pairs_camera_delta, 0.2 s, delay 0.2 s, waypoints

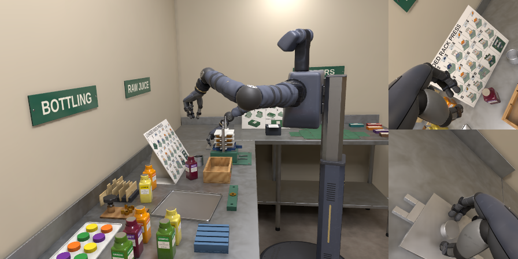R 149 105 2185, 4 98 21, -98 0 19, 47, tips 15 16 124, 24 78 125, 7 78 125, -10 40 66, -22 39 60. L 3 -66 1486, 4 98 20, 75 10 -65, 20, tips 14 -29 124, 24 -64 125, 6 -64 125, -10 -41 66, -22 -40 59. Base. Camera 1414, -5 -98 -21

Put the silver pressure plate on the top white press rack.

R: position x=+0 y=+0 z=+0 grip=-14 thumb thumb_x=+0 thumb_y=+8 thumb_z=+0 index index_x=+0 index_y=-8 index_z=+0 middle middle_x=+0 middle_y=-7 middle_z=+0 ring ring_x=+0 ring_y=+0 ring_z=-1 little little_x=+0 little_y=+0 little_z=+1 | L: position x=+0 y=+1 z=+0 rotation rx=+0.2 ry=+0.7 rz=+0.2 grip=-1 thumb thumb_x=+0 thumb_y=+0 thumb_z=+0 index index_x=-1 index_y=+0 index_z=+0 middle middle_x=-1 middle_y=+0 middle_z=+0 ring ring_x=+0 ring_y=+0 ring_z=+0 little little_x=+0 little_y=+0 little_z=-1 | base forward=+0 left=+0 turn_left=+0.0
